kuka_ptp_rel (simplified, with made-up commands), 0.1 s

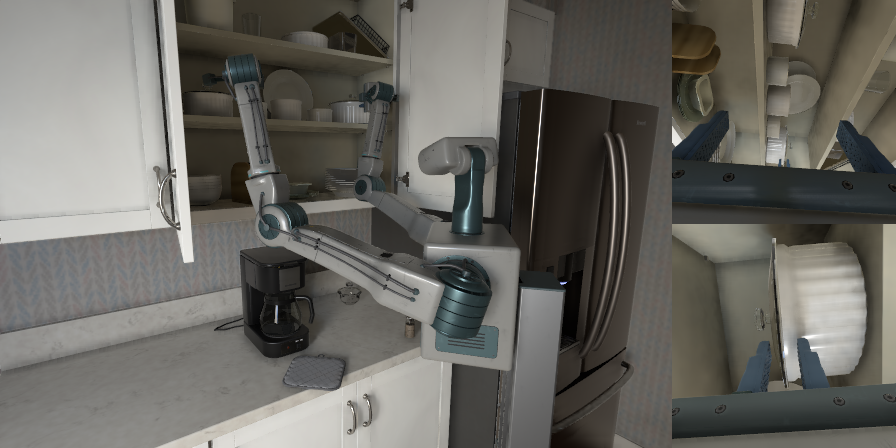R joints 112 30 74 -26 -89 78, 480 -679 946, 57 -82 -1, -1 0 -100, 26. L joints 105 -10 63 54 -80 81, 658 -45 907, 47 -88 0, 0 0 100, 110. Torso joints 927. Camera 86 943 712, 30 -94 -17, -95 -30 -1

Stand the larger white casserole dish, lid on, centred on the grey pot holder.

R: PTP_REL {A1 0.02, A2 -0.03, A3 -0.06, A4 -0.03, A5 0.05, A6 0.01}
